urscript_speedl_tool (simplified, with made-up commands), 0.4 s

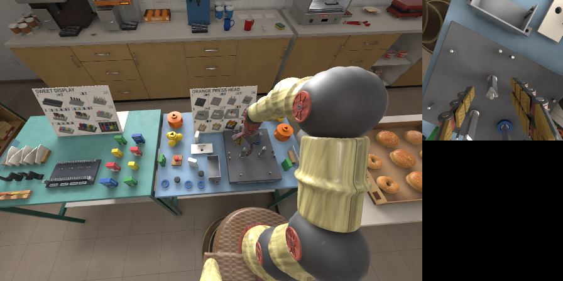R 180 775 441, 1 100 1, -53 0 85, 66. Base. Camera 930, 0 84 54, 100 0 0

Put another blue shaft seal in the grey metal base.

speedl(in_tool([0.220, 0.012, 0.055, 0.00, 0.01, 0.23]), a=5)
rq_move(127)
set_base([0.000, 0.000, 0.000])
